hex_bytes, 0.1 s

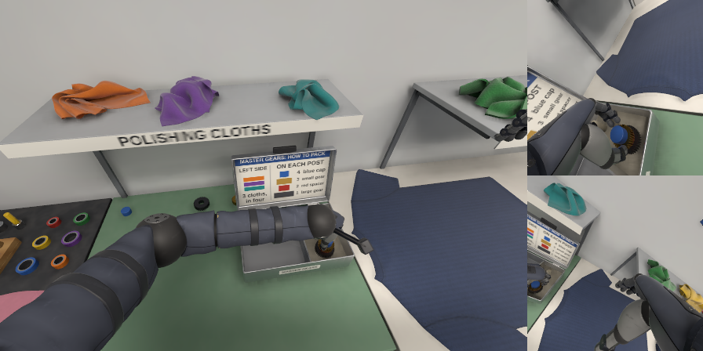R 435 230 295, 0 100 0, 0 0 100, 96, tips 15 -12 123, 21 106 124, 4 106 125, -13 107 122, -28 104 102. L 189 596 365, 0 100 0, -58 0 -81, 41, tips 15 -19 124, 24 -75 126, 6 -75 125, -10 -40 62, -21 -39 56. Head 0 43. Camera 678, 0 68 73, 100 0 0

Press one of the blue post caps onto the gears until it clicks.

800800800800800800000800800800800800800800800800800800800800800800800800800800800800907800800800800800800800800800801801816800800800800800
